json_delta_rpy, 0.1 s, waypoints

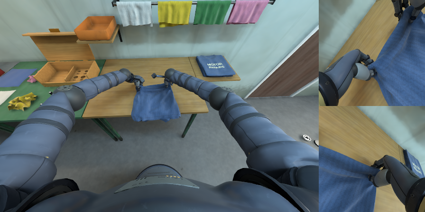R 731 -90 850, 0 0 -100, 99 -10 0, 5, tips 14 41 122, 21 61 125, 4 62 124, -13 58 122, -27 58 109. L 731 120 849, 0 0 -100, -92 39 0, 5, tips 18 -40 123, 21 -60 126, 4 -59 125, -13 -56 122, -28 -58 109. Base. Head -3 54. Camera 123 -3 1443, 58 -3 -81, -5 -100 0

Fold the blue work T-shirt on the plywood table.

{"right": {"position": {"x": 1.3, "y": -0.5, "z": -2.3}, "rotation": {"roll": 0.0, "pitch": 0.3, "yaw": -0.1}, "grip": 0.07, "thumb": {"thumb_x": 1.0, "thumb_y": -6.5, "thumb_z": 1.5}, "index": {"index_x": 0.1, "index_y": 0.0, "index_z": -0.5}, "middle": {"middle_x": 0.0, "middle_y": 0.0, "middle_z": 0.1}, "ring": {"ring_x": 0.0, "ring_y": 5.0, "ring_z": -1.1}, "little": {"little_x": 0.0, "little_y": 6.1, "little_z": 0.0}}, "left": {"position": {"x": 0.2, "y": -0.1, "z": -1.9}, "rotation": {"roll": 0.2, "pitch": 0.3, "yaw": 0.2}, "grip": 0.17, "thumb": {"thumb_x": -3.1, "thumb_y": 9.7, "thumb_z": 1.6}, "index": {"index_x": -0.2, "index_y": -2.2, "index_z": 0.2}, "middle": {"middle_x": -0.1, "middle_y": -4.0, "middle_z": 0.0}, "ring": {"ring_x": 0.1, "ring_y": -6.9, "ring_z": 0.1}, "little": {"little_x": 0.0, "little_y": -6.5, "little_z": 0.0}}, "base": {"forward": -0.1, "left": 0.0, "turn_left": 0.0}, "head": {"pan": 0.1, "tilt": 0.0}}
